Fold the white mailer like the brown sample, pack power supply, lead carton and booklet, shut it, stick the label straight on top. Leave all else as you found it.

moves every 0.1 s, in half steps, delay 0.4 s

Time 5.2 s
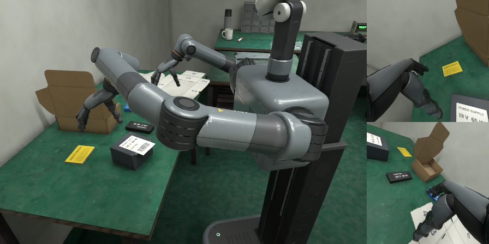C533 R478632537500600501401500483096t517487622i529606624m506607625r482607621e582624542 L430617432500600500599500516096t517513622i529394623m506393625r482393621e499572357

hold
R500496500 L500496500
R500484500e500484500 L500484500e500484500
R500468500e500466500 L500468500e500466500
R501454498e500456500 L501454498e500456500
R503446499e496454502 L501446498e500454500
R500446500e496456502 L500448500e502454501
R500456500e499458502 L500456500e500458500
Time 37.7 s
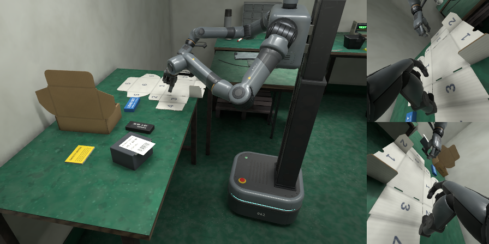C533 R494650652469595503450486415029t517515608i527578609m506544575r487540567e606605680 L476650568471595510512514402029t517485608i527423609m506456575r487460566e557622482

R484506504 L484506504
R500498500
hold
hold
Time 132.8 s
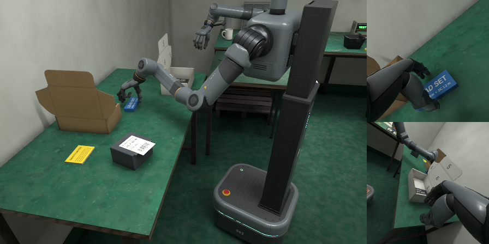C533 R530622664489599488434483427031t517523623i526570625m506571625r485571621e629578654 L429659550498600500599502488073t517498624i528409625m506408624r487460566e516629484

Lt500498500i500503500m500503500
Lt500495500i500505500m500505500
Lm500505500
Lt500496500i500505500m500505500
Lt500496500i500505500m500505500
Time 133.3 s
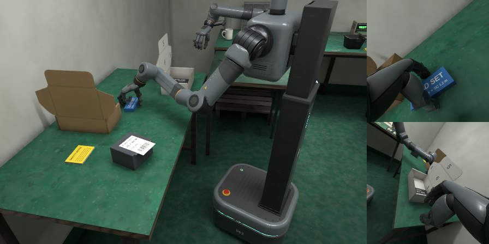C533 R530622664489599488434483427031t517523623i526570625m506571625r485571621e629579654 L429662551497600500599503488073t517498624i528409625m506408624r487460566e517629483

Lt500496500i500505500m500505500
Lt500496500i500505500m500505500
Lt500496500i500505500m500505500
Lt500496500i500505500m500505500
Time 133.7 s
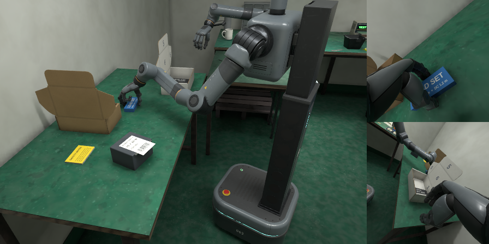C533 R530622664489599488434483427031t517523623i526570625m506571625r485571621e629579654 L429662551497600500599503488062t517493624i527415625m506415624r487460566e517629483

Lt500501500i500505500m500505500
Li500501500m500501500
Lt500496500i500501500
Lt501489500i500502500m500501500r500499498
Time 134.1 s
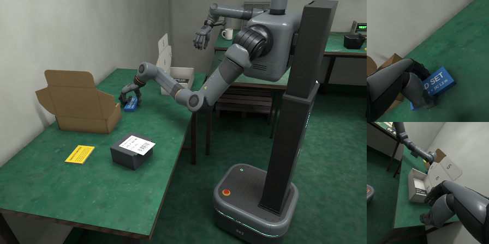C533 R530622664489599488434483427031t517523623i526570625m506571625r485571621e629579654 L429662551497600500599503488052t517489624i526421625m506421624r487460566e517629483

Lt501487499i500504499m500504499r500500497
Lt501490499i500505499r500500497
Lt500490499i499508499m500507499r500500497
Lr500500497
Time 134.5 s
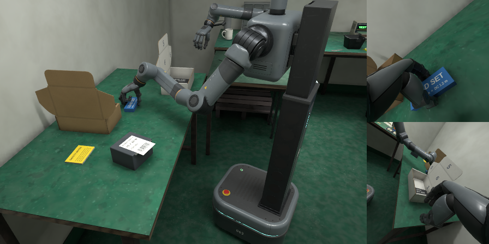C533 R530622664489599488434483427031t517523623i526570625m506571625r485571621e629579654 L429662551497600500599503488050t517489624i526423625m506423624r487460566e517629483

Lr500500497
Lt501489499i500506499r500500497
hold
Lm500505499r500499497
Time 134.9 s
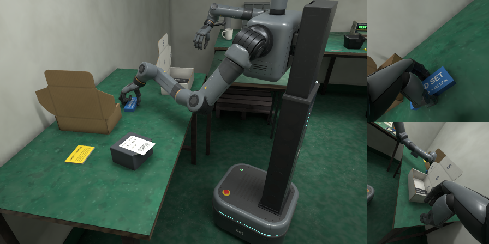C533 R530622664489599488434483427031t517523623i526570625m506571625r485571621e629579654 L429662551497600500599503488047t517487624i526423625m506423624r487460562e517629483

L503500499
hold
Lr500499499
hold
hold
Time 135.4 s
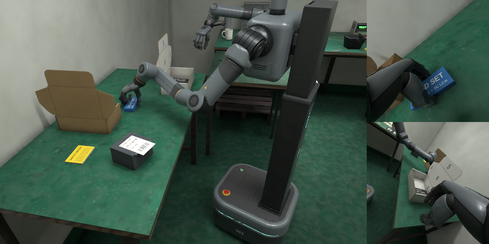C533 R530622664489599488434483427031t517523623i526570625m506571625r485571621e629579654 L429662551497600500599503488047t517487624i526424624m506424625r487459558e517629483

L500486500
L500468500500504500500
L498436499500516500500
L503412499500528500500
L513404498500534500500
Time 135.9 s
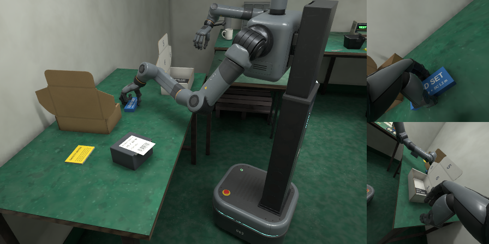C533 R530622664489599488434483427031t517523623i526570625m506571625r485571621e629579654 L429662550497600500599503488047t517487624i526424624m506424625r487458557e517629483

L528410495501536498500
L553432492501536498500
L578456490500536500500
L591480486500536500500
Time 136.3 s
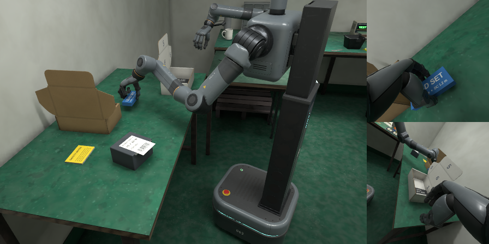C533 R530622664489599487434483427031t517523623i526570625m506571625r485571621e629579654 L429650550497600500597503477047t517487624i526424624m506424625r486458556e514627481

L596492486501536498500
L598500490499536497500
L599500497498536499500
L596498510501536498500
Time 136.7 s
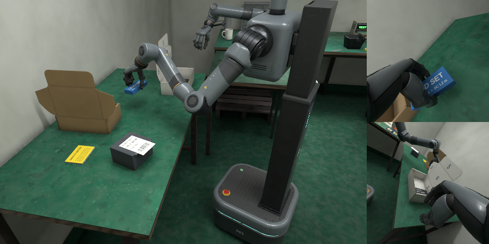C533 R530622664489599487434483427031t517523623i526570625m506571625r485571621e629579654 L442635549497600501586503449047t517487624i526424624m506424625r486458556e517626470

L593496524501536498500
L587494541499536497500
L581494556499536497500
L573492566501536498500
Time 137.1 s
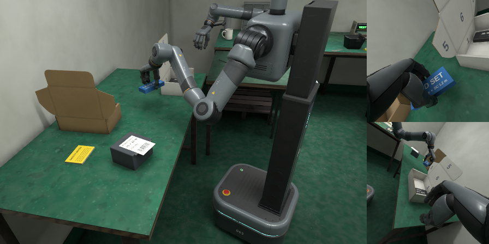C533 R530622663489599487434483427031t517523623i526570625m506571625r485571621e629579654 L461634547497600501571503430047t517487624i526424624m506424625r486458556e523628462

L568492570500536500500
L567492571500536500500
L558494571501536498500
L521508568501536498500
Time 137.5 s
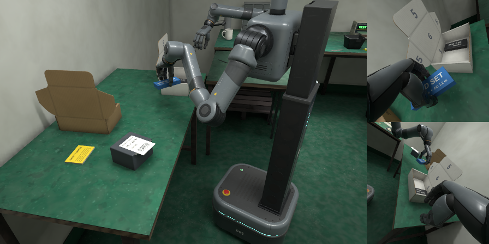C533 R530622663489599488434483427031t517523623i526570625m506571625r485571621e629579654 L480633555498600502550503413047t517487624i526424624m506424625r486458556e525629462

L481524565501536498500
L469528572501534498500
R498500499 L478522586500536500500
L487518594502536501500
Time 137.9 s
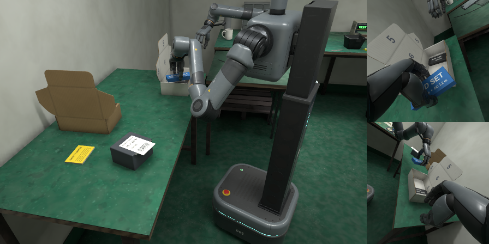C533 R530622664489599488434483427031t517523623i526570625m506571625r485571621e629579654 L495632572499600502521502402047t517487624i526424624m506424625r486458556e518628473

R502500501 L491514592502532501500
L495508557502520501500
L498502520
hold
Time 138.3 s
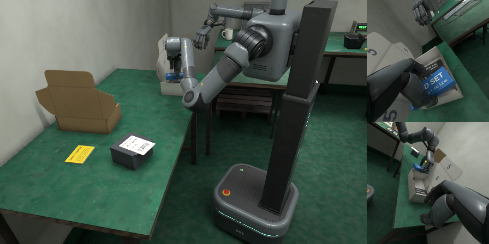C533 R530622663489599488434483427031t517523623i526570625m506571625r485571621e629579654 L490637586500600501498501400047t517487624i526424624m506424625r486458556e511625483

hold
hold
hold
L499500502
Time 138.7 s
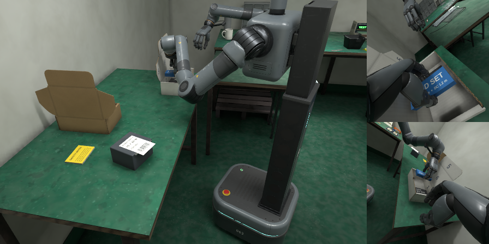C533 R530623664489599487434483427031t517523623i526570625m506571625r485571621e629579654 L489639599499600502482502402047t517487624i526424624m506424625r486458556e507621495

L499500502
hold
hold
hold
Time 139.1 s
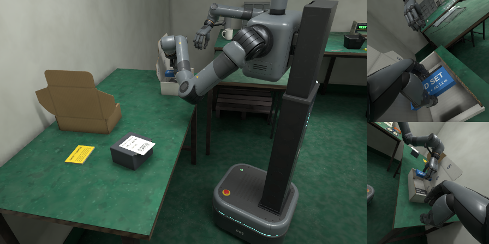C533 R530622664489599487434483427031t517523623i526570625m506571625r485571621e629579654 L489639599499600502482502402047t517487624i526424624m506424625r486458556e507621494

L500544504
L499586509
L500594504
L499578502
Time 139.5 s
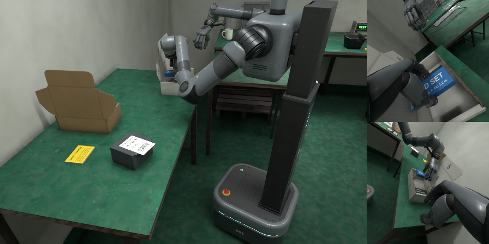C533 R530622664489599488434483427031t517523623i526570625m506571625r485571621e629579654 L489639599499600502482502402047t517487624i526424624m506424625r486458556e507621495

L500556500
L503534499t501491499i500504500m500504499
L501516498t500497500i500501500m500501500
Lt500501500i500499500m500499500
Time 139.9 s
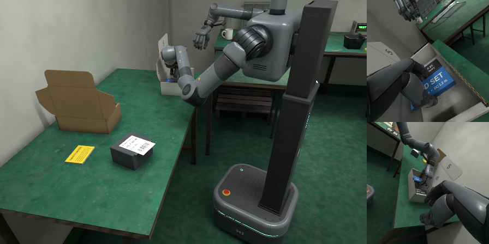C533 R530622664489599488434483427031t517523623i526570625m506571625r485571621e629579654 L489655601500600502482502402047t517487624i526424624m506424625r486458556e511624494

Lt500501500i500499500m500499500
R500500500 Lt500502500i500498500m500498500
Lt500502500i500498500m500498500
Lt500505500i501493500m500493500r500501502
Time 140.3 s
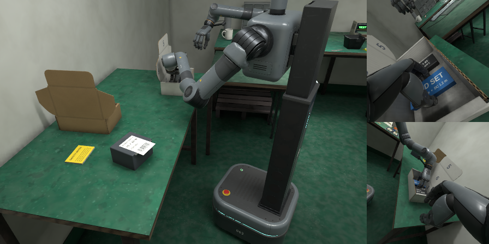C533 R530622664489599488434483427031t517523623i526570625m506571625r485571621e629579654 L489662601499600503482502402048t517488624i526423625m506423625r486458556e513626494

Lt500503500r500501505
Lt500501500r500502506
Lt500499500m500497500r500501506
Lr500501505
Lm500498500
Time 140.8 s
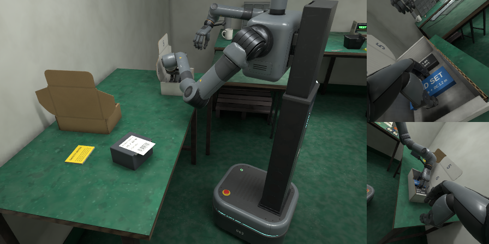C533 R530622664489599488434483427031t517523623i526570625m506571625r485571621e629579654 L489662600499600502482502402058t516492624i527418625m506418625r487458558e513626493

Lm500498500r500500502
hold
hold
hold
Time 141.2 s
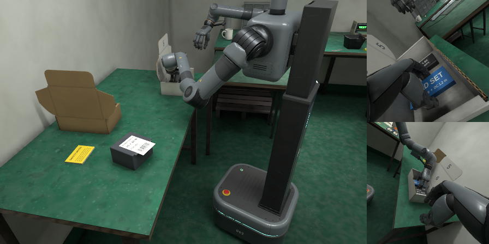C533 R530622664489599488434483427031t517523623i526570625m506571625r485571621e629579654 L489662600499600502482502402060t517492624i527415625m506416625r487460564e513626493

hold
L500498500
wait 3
L505456496500492500500t500506500i501494500m500492500
L509410489500484500500t500511500i501488500m500485499
L508392482500480500500t500513500i501487500m500487500
L505396471498478499500m500493500
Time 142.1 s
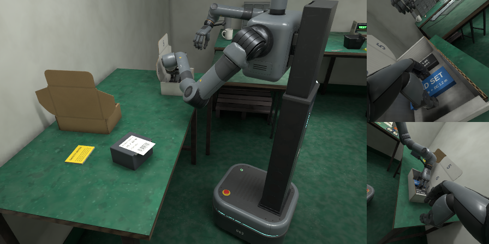C533 R530622664489599488434483427031t517523623i526570625m506571625r485571621e629579654 L489662600499600502482502402061t517492624i527415625m506415625r487460566e513626493

L500406456498478499500
R498500499 L494416439500478500500
L490432422501480498500e504500454
L488442410501480498500e508502447
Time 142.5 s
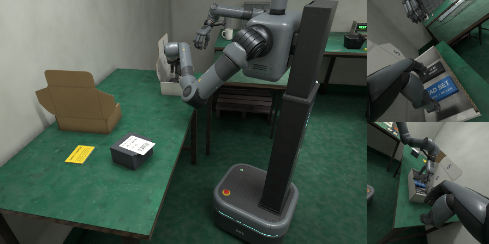C533 R530622664489599487434483427031t517523623i526570625m506571625r485571621e629579654 L490644598499600503494503400086t516504624i528402625m506401624r487460566e511625492

Re502492501 L485448406498480499500e510500443
L484450405498480499500
R502500501 L485452406498480499500
L484452405498480499500
